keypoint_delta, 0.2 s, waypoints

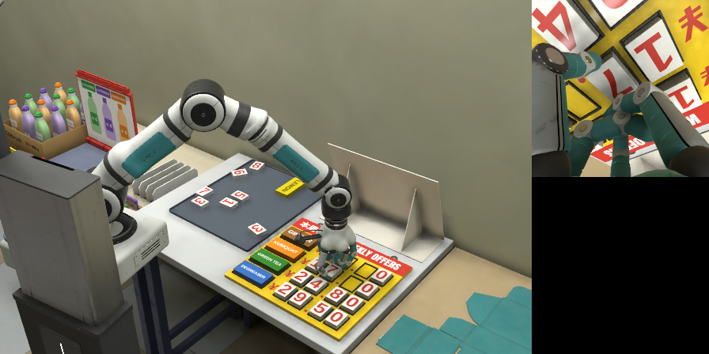R 150 1142 1387, 1 100 3, 67 -3 75, 41, tips 0 -44 146, -14 4 117, 12 17 147, -12 17 147, 20 7 91. Base. Camera 1173, -2 52 85, 100 4 0

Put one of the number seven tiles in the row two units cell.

R500500500491500490510499511t500491500i497502496m505507500r495507500l500499502 B500500500
